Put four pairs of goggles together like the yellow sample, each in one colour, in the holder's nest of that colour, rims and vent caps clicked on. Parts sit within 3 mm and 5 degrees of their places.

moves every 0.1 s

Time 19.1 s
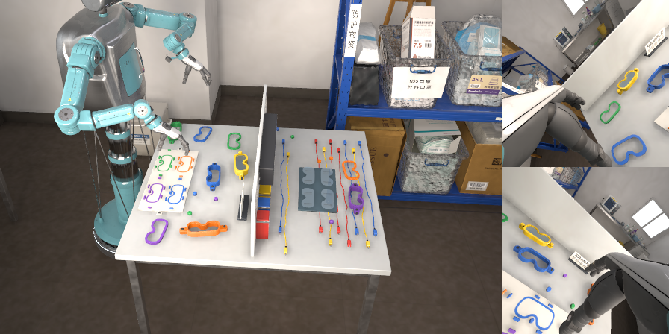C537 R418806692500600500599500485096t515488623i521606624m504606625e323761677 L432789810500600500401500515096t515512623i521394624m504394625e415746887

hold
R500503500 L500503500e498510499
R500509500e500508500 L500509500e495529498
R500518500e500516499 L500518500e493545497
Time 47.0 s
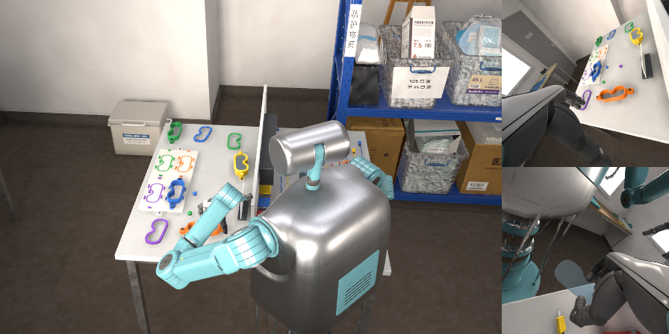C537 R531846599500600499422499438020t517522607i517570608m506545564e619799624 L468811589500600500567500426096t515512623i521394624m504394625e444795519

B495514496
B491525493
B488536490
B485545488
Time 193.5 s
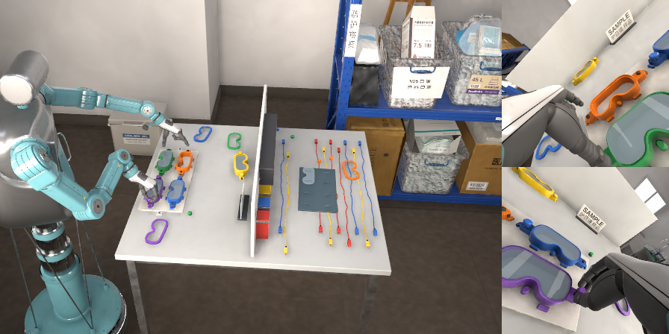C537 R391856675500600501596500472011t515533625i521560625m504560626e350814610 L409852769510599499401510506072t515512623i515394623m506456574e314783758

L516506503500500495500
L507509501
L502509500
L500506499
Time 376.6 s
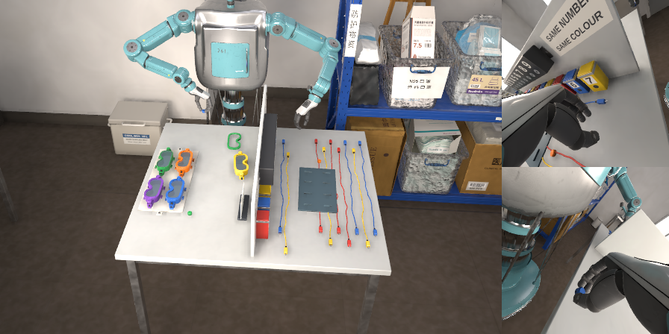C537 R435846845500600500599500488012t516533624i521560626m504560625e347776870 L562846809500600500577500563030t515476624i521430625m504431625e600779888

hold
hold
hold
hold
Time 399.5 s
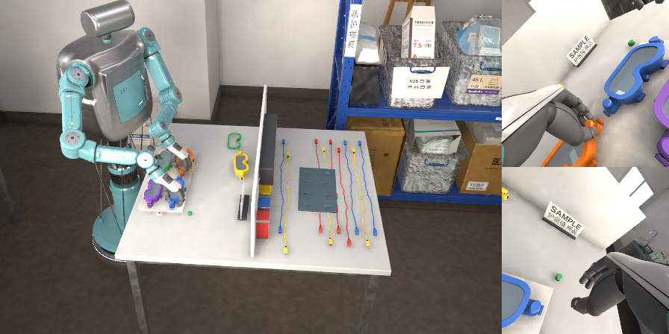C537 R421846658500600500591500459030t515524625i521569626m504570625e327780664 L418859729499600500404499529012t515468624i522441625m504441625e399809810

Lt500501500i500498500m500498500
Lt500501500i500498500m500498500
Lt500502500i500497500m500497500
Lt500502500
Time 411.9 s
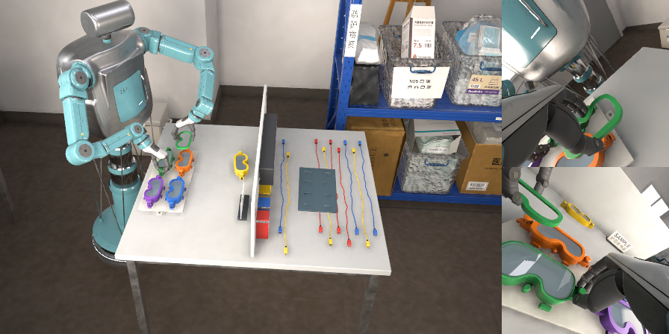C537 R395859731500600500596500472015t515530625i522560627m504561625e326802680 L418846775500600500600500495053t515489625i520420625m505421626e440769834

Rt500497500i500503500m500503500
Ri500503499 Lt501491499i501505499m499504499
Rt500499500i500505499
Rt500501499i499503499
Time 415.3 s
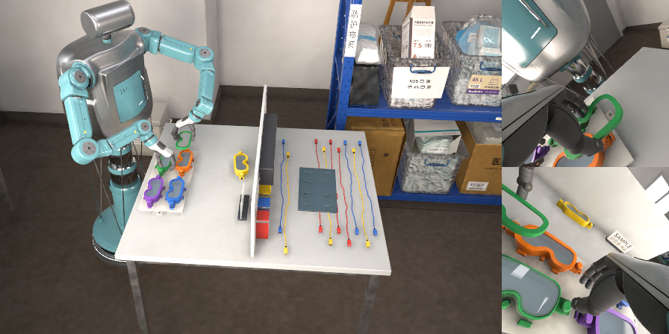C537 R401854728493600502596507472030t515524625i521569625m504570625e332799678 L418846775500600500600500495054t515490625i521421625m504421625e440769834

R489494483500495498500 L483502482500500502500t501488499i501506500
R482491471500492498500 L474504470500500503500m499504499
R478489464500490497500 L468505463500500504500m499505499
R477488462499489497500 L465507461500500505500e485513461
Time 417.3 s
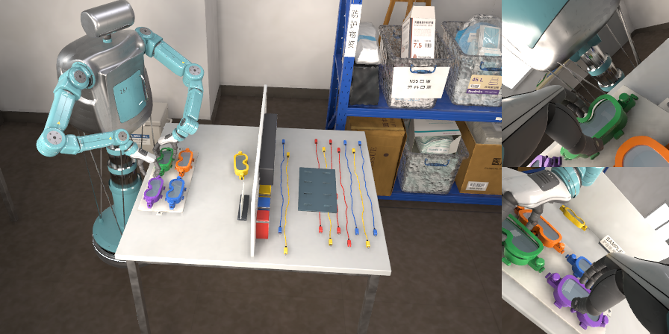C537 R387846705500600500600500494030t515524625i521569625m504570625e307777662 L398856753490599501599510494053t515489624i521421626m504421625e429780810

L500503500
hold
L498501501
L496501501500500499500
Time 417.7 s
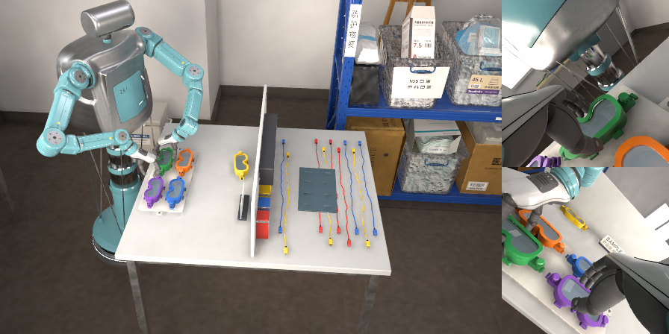C537 R387846705500600500600500494030t515524625i521569625m504570625e307777662 L397857753490599501599510494053t515489624i521421626m504421625e428781810

L496502500500500496500
L497503500500500493500
L498503500499500493500
L500503500499500494500
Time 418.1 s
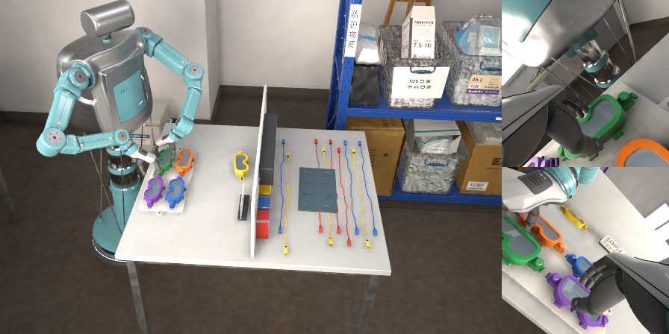C537 R387846705500600500600500494030t515524625i521569625m504570625e307777662 L396858753499600500600501493053t515489624i521421626m504421625e429780810

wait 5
Lt501494500i500503500m500502500
Lt500499500i500501500m500501500
Lt500501500i500499500m500499500
Lt500502500i500498500m500498500
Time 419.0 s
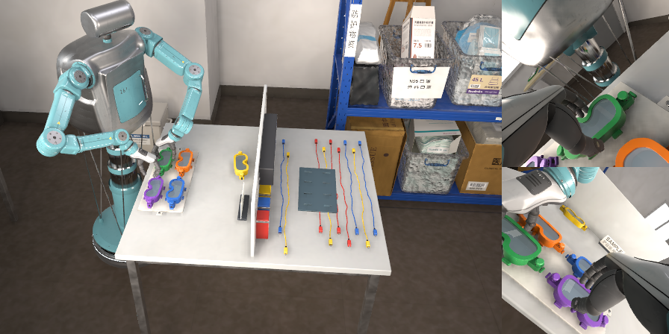C537 R387846705500600500600500494030t515524625i521569625m504570625e307777662 L396858753500600500600500493057t515491625i521419626m504419626e429779810

Lt500502500i500498500m500497500
Lt500502500i500497500m500497500
hold
Lt500500499i500497500m500498500
Lt500499500
L500499500i500499500
L500497500
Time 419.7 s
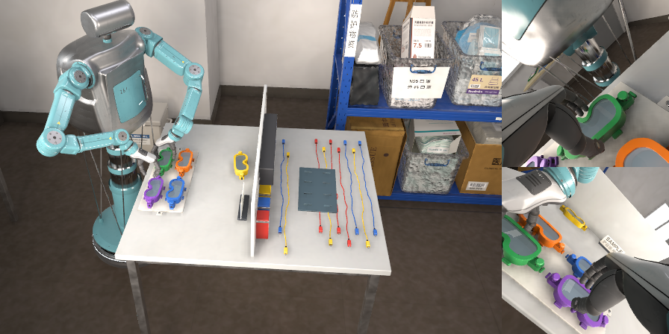C537 R387846705500600500600500494030t515524625i521569625m504570625e307777662 L396858753500600500600500493061t515492624i521415626m504416626e429779810

L500495500
L500492500
L500490500
L497492500t500495500i500505500m500506500
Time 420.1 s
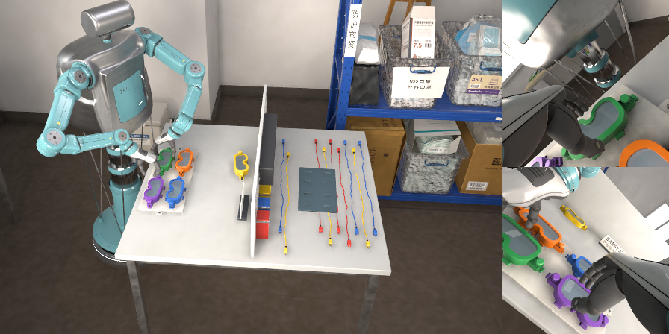C537 R387846705500600500600500494030t515524625i521569625m504570625e307777662 L396854753500600500600500493061t515491625i521415626m504416626e430778811

L492496499500500499500t500489500i500510500m500511500
L488499499500500498500t500489500i500511500m500511500e500495496
L486501499500500497500t500495500i500505500m500506500
L486501499t500497500i500504500m500503500
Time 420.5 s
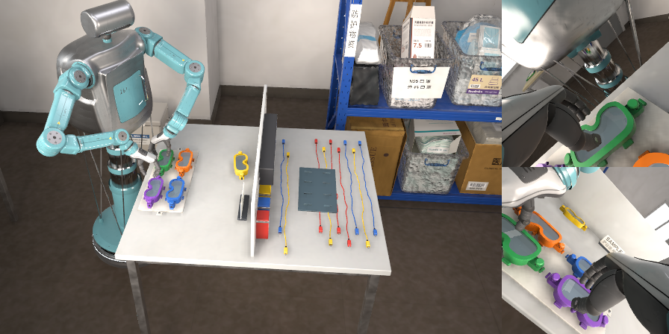C537 R387846705500600500600500494030t515524625i521569625m504570625e307777662 L391854752504600500600496493040t515481625i521426626m504427626e430776809

L487501500500500498500t500497500
L487500500499500498500t500497499i500504499m500502499
L487500499499500497500t500499500i500501500m499500500
L489501499t500499500
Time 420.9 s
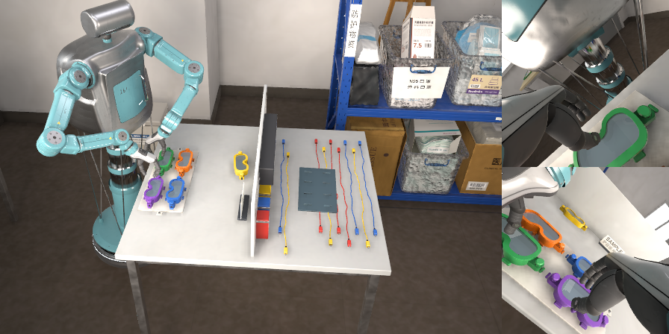C537 R387846705500600500600500494030t515524625i521569625m504570625e307777663 L386854752507600499600493494035t515479624i521429625m504428625e430776808

L495503499m500499500
L499506500
L500508500
L500509500
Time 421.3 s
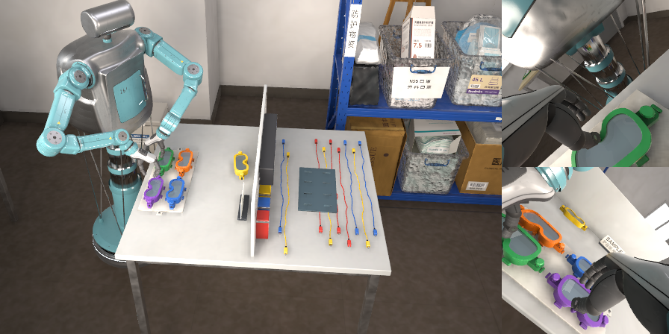C537 R387846705500600500600500494030t515524625i521569625m504570625e307777663 L385856752507600499600493494035t516479624i521428626m504428625e429777807

L500509500
L501513501
L501516501t498499500
L501517501
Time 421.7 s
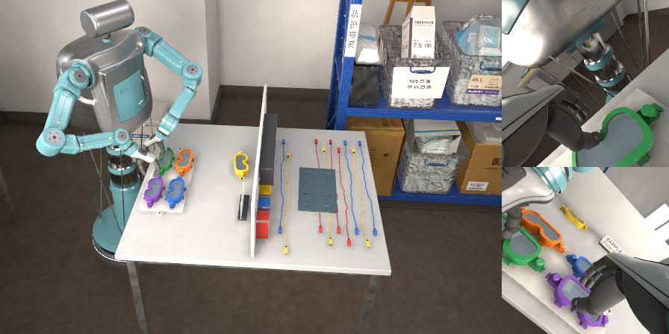C537 R387846705500600500600500494030t515524625i521569625m504570625e307777663 L385857751509600499599491494036t517479624i521428626m504428625e428777807

Lt497499501
L502512502t496498501
L501500499500500501500t495500501i500499500m500499500
hold
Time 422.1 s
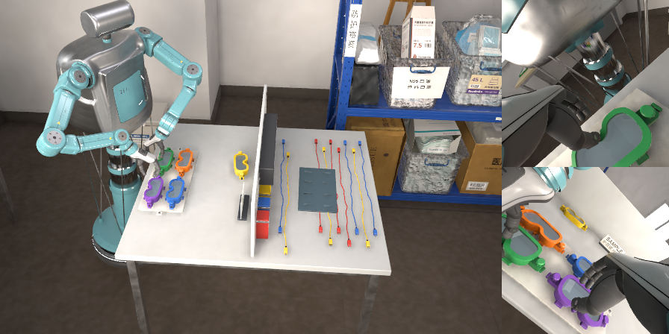C537 R387847705500600500600500494030t515524625i521569625m504570625e307777663 L386857751511599499599489494036t514479624i521428626m504427625e428777806

hold
Lt500501500
hold
L501500501t501498500i500501500m500501500
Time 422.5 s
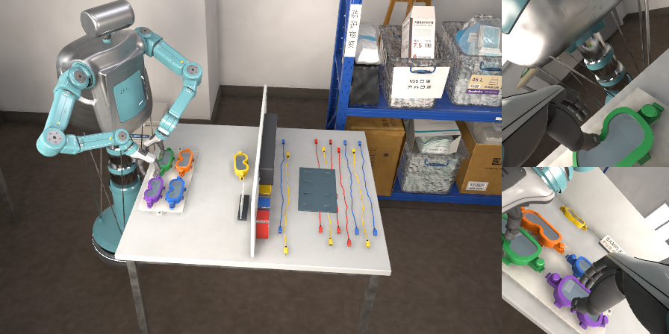C537 R387846705500600500600500494030t515524625i521569625m504570625e307777662 L385857751509600499599491494038t514480625i521427626m504427625e428777806

L501496502500500502500t501497500
L501493502501500502500
L501492502501500502500t501499500
L500494502
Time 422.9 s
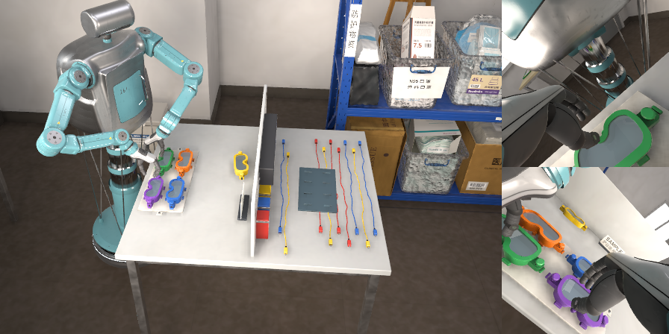C537 R387846705500600500600500494030t515524625i521569625m504570625e307777662 L386854752507600500600493494035t515478625i521428626m504428625e429777807

L500497501500500501500
hold
L500500500
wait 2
R500493500t500495500i500505500m500505500 L505493505t500506500i500495500m500495500
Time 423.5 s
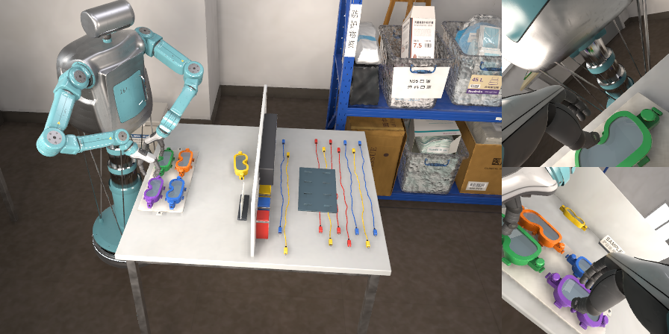C537 R387846705500600500600500494030t515524625i521569625m504570625e307777662 L385854752506600500600494494035t515478625i521428626m504428625e429776808

R500485500t500489500i500510500m500510500 L511485511500500501500t500511500i500489500m500490500
R500477500t500485500i500515500m500515500 L518475517500500503500t500516500i500485500m500485500
R500475500t500484500i500515500m500515500 L522470522500500503500t500513500i500488500m500488500e518480527
R500478500 L524468523500500503500e517478528
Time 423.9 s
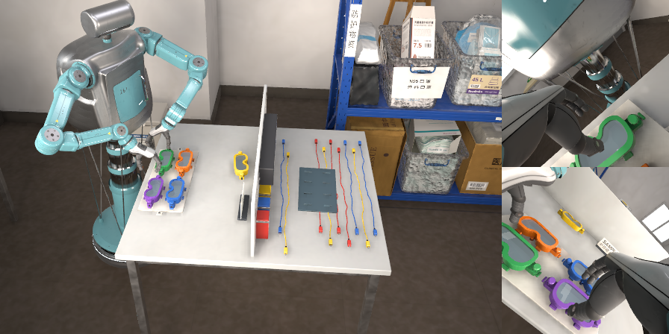C537 R387838705500600500600500494060t515510625i521585625m504585625e307773661 L392845759504600499600496494064t515493625i521413626m504413625e435771816

R500485500 L522470521501500503500m500497500
R500492500 L517476517
L512484512501500502500
L506492506
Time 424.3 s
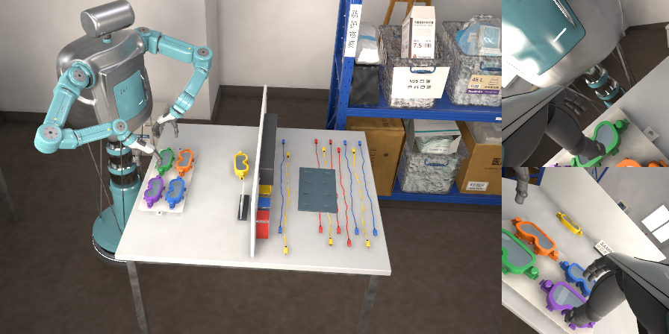C537 R387834705500600500600500494070t515504625i521589625m504589625e306772661 L399834766500600500600500494070t515496625i521411626m504411625e440765826

hold
hold
hold
hold
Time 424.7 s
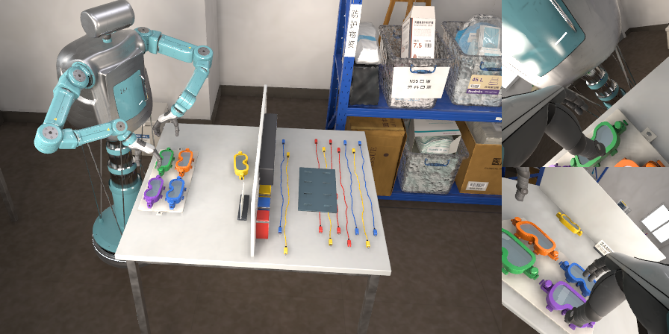C537 R387834705500600500600500494070t515504625i521589625m504589625e306772661 L400834766500600500600500494070t515496625i521411626m504411625e440764826

hold
hold
hold
hold
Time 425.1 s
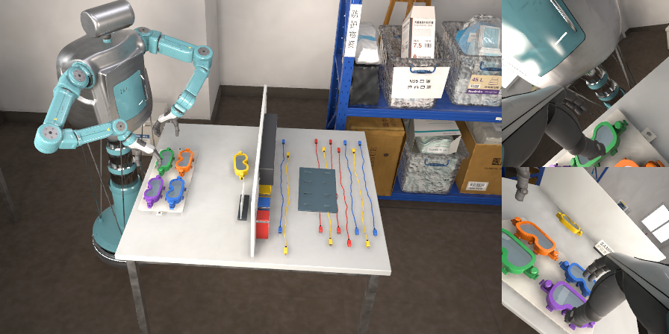C537 R387834705500600500600500494070t515504625i521589625m504589625e306772661 L400834766500600500600500494070t515496625i521411626m504411625e440764826

done
